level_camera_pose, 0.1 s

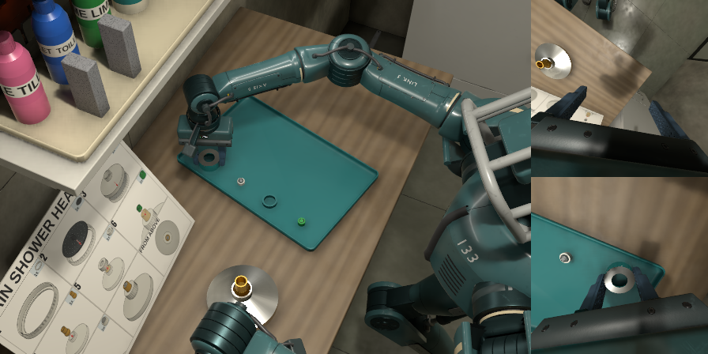R -138 1201 910, 0 100 -1, -100 0 6, 47. L -58 960 313, 0 100 0, -10 0 -100, 110. Base. Camera 1221, -1 81 58, 100 1 0
R466800478500600499400500506047 L486740328500600500490500400110 B500500500

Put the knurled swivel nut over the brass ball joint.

R466800478500600499400500503037
